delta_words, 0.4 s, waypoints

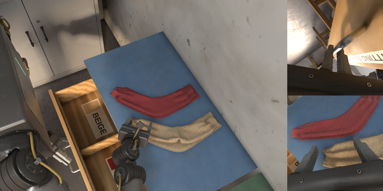R 23 1061 467, 24 53 81, 96 0 -29, 79. L -286 1218 349, 77 42 -48, 59 -74 31, 10. Base. Camera 1926, 3 87 49, 100 -4 0

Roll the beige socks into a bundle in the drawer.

R right 4 down 6 near 1 cw 1 L left 2 up 1 near 4 tipright 1 close 10 B500500500
